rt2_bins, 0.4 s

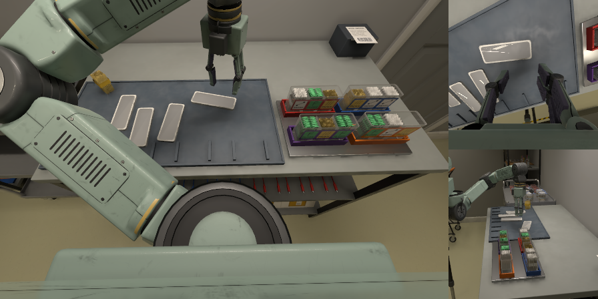R 613 -10 121, 0 -1 -100, -36 -93 1, 55. Base. Head -1 60. Camera 223 -1 433, 50 -1 -87, -2 -100 0

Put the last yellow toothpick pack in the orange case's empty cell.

0 147 203 128 129 129 110 138 128 128 128 128 128
